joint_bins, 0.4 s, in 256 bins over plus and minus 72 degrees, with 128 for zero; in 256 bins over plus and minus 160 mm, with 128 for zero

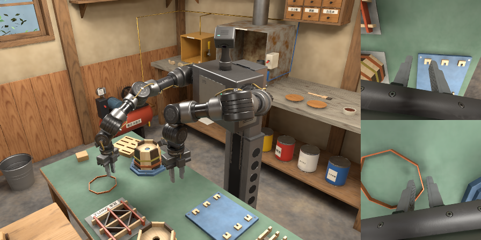R joints 90 -6 -132 36 -62 33 22, 673 -121 35, 0 0 -100, -88 -47 0, 22. L joints 116 34 -119 109 -70 16 73, 506 261 177, 0 0 -100, -100 0 0, 32. Torso joints 734. Base. Camera 973 1084 920, -46 -77 -45, -85 53 -3

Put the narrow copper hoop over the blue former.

124 127 126 124 130 129 128 50 128 128 128 128 128 128 128 75 128 128 128 128
